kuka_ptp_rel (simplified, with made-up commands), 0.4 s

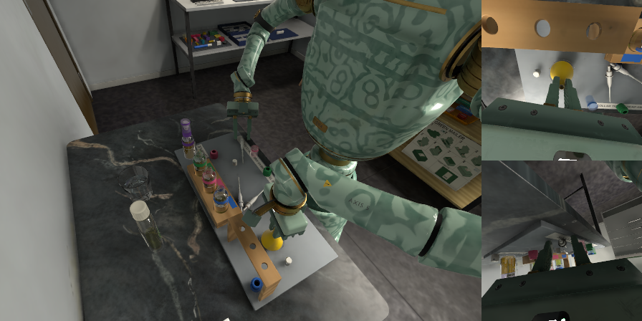R joints -8 61 -33 122 72 -31 151, 308 -184 28, 33 67 -67, -90 44 0, 36. L joints 74 45 -91 110 97 -96 87, 423 194 83, -1 0 -100, -16 -99 0, 11. Torso joints 321. Base. Camera 645 369 607, -35 -57 -74, -88 47 6

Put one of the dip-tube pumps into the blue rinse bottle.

R: PTP_REL {A1 0.16, A2 -0.09, A3 -0.14, A4 -0.19, A5 0.22, A6 0.01, A7 -0.27}
R: GRIP(5.5)
L: GRIP(8.3)
